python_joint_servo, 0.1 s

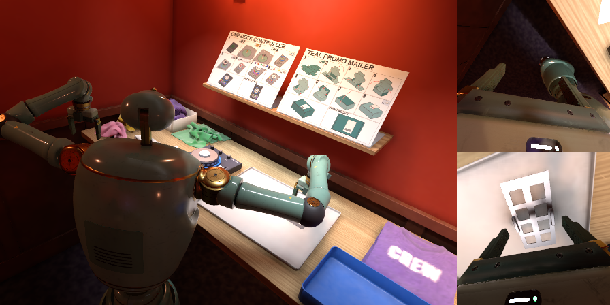R joints 116 100 -99 96 -130 115 -10, 361 -603 54, 0 0 -100, -53 -85 0, 108. L joints 171 83 -130 122 165 -141 94, 366 399 199, 0 1 -100, 0 -100 -1, 110. Torso joints 227. Base. Camera -673 -365 826, 87 10 -49, 18 -98 11
right.servo_j([2.027, 1.751, -1.733, 1.679, -2.266, 2.001, -0.168])
right.gripper.move(0.108)
left.servo_j([2.980, 1.444, -2.276, 2.125, 2.880, -2.452, 1.640])
left.gripper.move(0.110)
torso.move(0.227)
base.move(0.000, 0.000, 0.000)

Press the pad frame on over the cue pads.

right.servo_j([2.026, 1.753, -1.737, 1.684, -2.264, 1.994, -0.161])
